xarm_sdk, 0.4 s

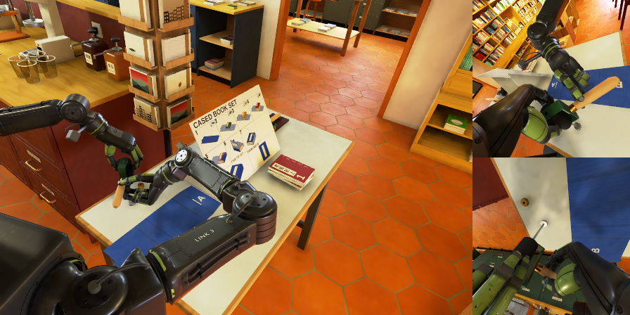R 427 18 142, -39 92 0, -1 -1 -100, 14, tips 16 31 124, 24 60 126, 7 61 125, -10 43 56, -22 41 51. L 493 50 161, -1 -2 -100, -37 93 -2, 33, tips 15 -21 124, 24 -69 126, 6 -68 125, -10 -43 56, -22 -42 51. Base. Camera -120 -442 778, 77 18 -61, 28 -96 7
right.set_servo_cartesian([427.5, 18.5, 141.5, -90.2, 1.0, 22.6])
right.set_gripper_position(128)
right.move_thumb(16.3, 30.9, 124.1)
right.move_index(24.4, 59.7, 125.5)
right.move_middle(6.7, 61.0, 124.6)
right.move_ring(-9.7, 43.1, 56.0)
right.move_little(-21.9, 41.4, 50.7)
left.set_servo_cartesian([493.4, 50.4, 161.4, -179.1, -0.9, -158.5])
left.set_gripper_position(290)
left.move_thumb(15.0, -21.0, 124.5)
left.move_index(23.6, -69.3, 125.5)
left.move_middle(6.3, -68.1, 124.9)
left.move_ring(-10.1, -43.2, 55.5)
left.move_little(-21.9, -41.8, 51.2)
base.move(0.0, 0.0, 0.0)

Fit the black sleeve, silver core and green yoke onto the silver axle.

right.set_servo_cartesian([426.6, 17.9, 128.1, -89.9, 0.4, 23.1])
right.set_gripper_position(1)
right.move_thumb(19.2, 59.9, 112.1)
right.move_index(21.4, 43.7, 119.5)
right.move_middle(5.7, 47.1, 118.6)
right.move_ring(-9.8, 43.3, 55.9)
right.move_little(-21.1, 40.6, 51.5)
left.set_servo_cartesian([492.5, 50.1, 149.2, -179.1, -0.9, -158.5])
left.set_gripper_position(155)
left.move_thumb(18.0, -53.9, 113.5)
left.move_index(21.6, -51.4, 120.6)
left.move_middle(5.8, -53.8, 119.2)
left.move_ring(-10.4, -42.7, 55.7)
left.move_little(-21.4, -41.6, 51.4)
